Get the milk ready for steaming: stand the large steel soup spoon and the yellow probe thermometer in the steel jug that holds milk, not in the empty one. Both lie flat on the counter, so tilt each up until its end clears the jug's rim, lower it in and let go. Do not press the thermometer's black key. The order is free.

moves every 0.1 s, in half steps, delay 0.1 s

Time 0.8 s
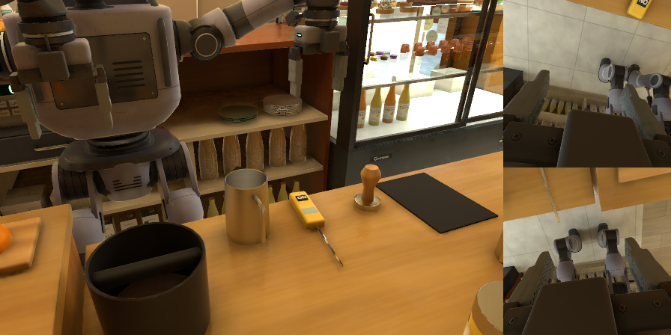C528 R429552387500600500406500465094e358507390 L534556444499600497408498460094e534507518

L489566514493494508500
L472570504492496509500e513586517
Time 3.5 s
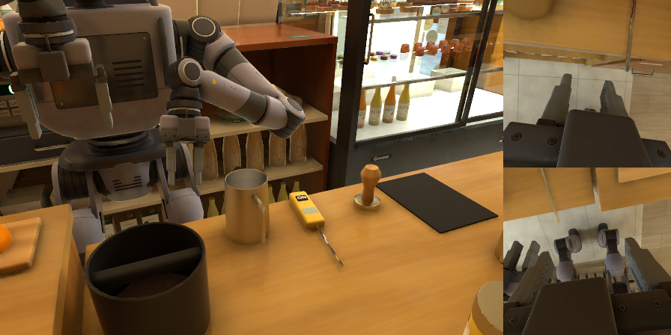C528 R429552387500600500406500465094e358507390 L463591407502586449405486474040e517578467

L434516446476490478500
L453514455477490479500
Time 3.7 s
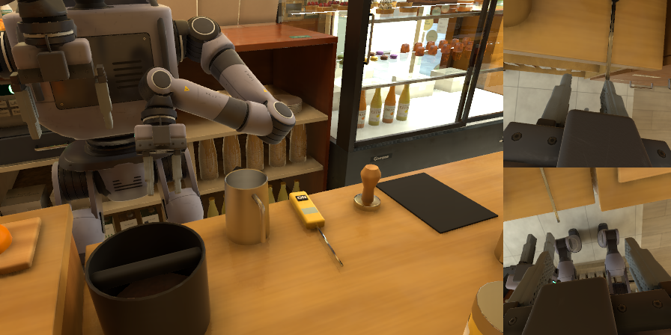C528 R429552387500600500406500465094e358507390 L455593401511581442405492471040e509578458

L475510471483492485500
L496508484489496491500
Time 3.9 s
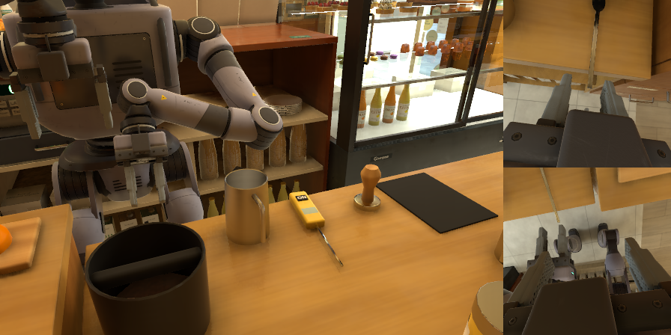C528 R429552387500600500406500465094e358507390 L449594396520575436405497467040e502578452

hold
hold
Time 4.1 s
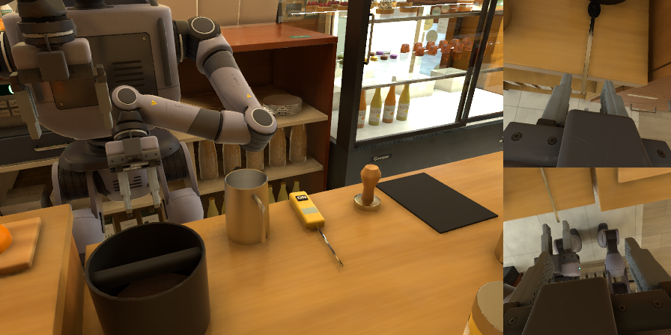C528 R429552387500600500406500465094e358507390 L448595394524571434406499466040e500578451

L500500500
hold
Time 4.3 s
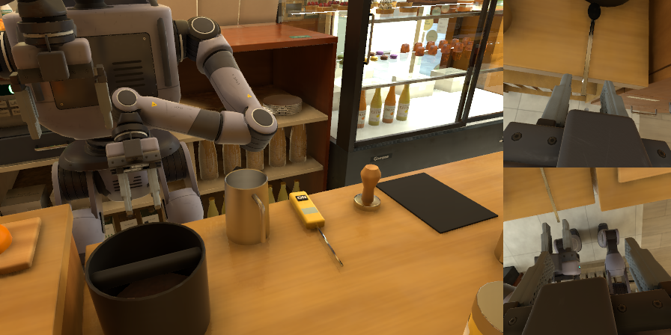C528 R429552387500600500406500465094e358507390 L448595393524570433406499466040e500578451

L500502500
L503514495501500498500
L505526491501498498494
